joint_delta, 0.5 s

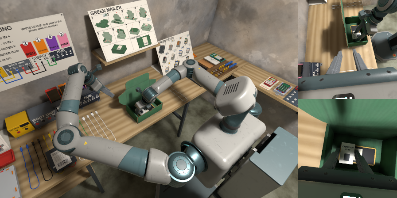R joints 91 11 -97 107 -114 86 -82, 594 48 30, 38 0 -93, 1 -100 0, 56. L joints 98 44 -80 80 119 -87 -50, 676 217 236, -2 -53 -85, -100 -1 3, 39. Torso joints 598. Base. Camera -53 494 951, 55 -44 -71, -61 -79 2

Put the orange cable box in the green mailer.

R536504528506544521490500 L507524487572474540614500 B500500500
